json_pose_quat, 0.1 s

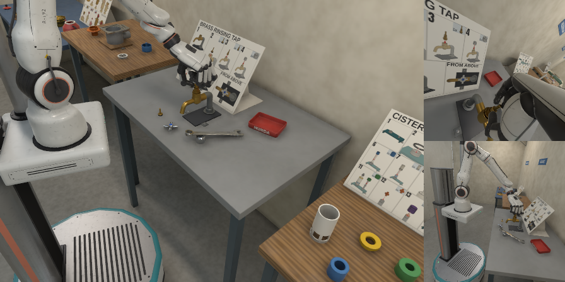R 545 140 984, 4 -2 -100, 87 -49 4, 10, tips 24 44 155, 25 89 157, 8 61 104, -14 58 91, -31 57 82. Base. Camera 223 -875 1570, 28 73 -62, 94 -33 4
{"arm": {"position": [0.545, 0.140, 0.984], "rotation": [0.018, 0.864, 0.502, 0.013], "gripper": 0.010, "thumb": [0.024, 0.044, 0.155], "index": [0.025, 0.089, 0.157], "middle": [0.008, 0.061, 0.104], "ring": [-0.014, 0.058, 0.091], "little": [-0.031, 0.057, 0.082]}, "base": [0.000, 0.000, 0.000]}

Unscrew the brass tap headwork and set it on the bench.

{"arm": {"position": [0.543, 0.140, 0.984], "rotation": [0.023, 0.950, 0.312, 0.005], "middle": [0.008, 0.062, 0.105], "ring": [-0.014, 0.058, 0.092], "little": [-0.031, 0.057, 0.084]}}
